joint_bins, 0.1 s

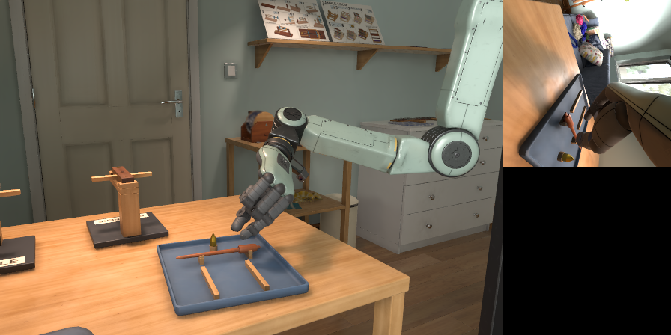R joints 12 2 102 55 -84 -125, 581 86 862, 68 21 -71, -23 97 7, 16, tips 19 32 149, 20 80 150, 8 52 90, -14 49 80. Torso joints 671. Base. Camera 641 797 1124, -10 -97 -20, -99 10 0

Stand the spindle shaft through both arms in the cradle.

128 128 124 128 130 125 35 128 128 128 128 128 128 128 128 128 128 128 128 128 128 128 128
